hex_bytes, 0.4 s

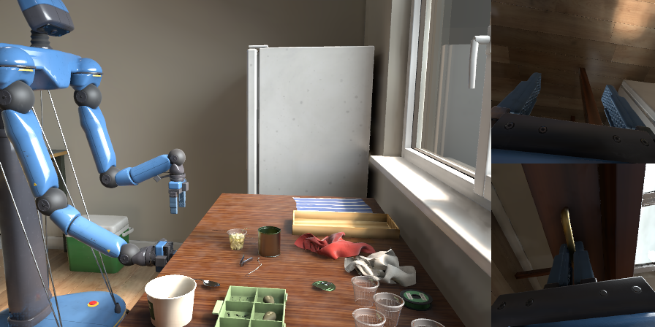R -178 543 1273, 99 1 -14, 1 -100 0, 10. L -297 492 1714, 0 100 0, 17 0 98, 94. Base. Camera 1215, 0 17 99, 100 0 0

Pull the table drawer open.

8008005AF800800800FFF8057F98028008008000007FC8007FF
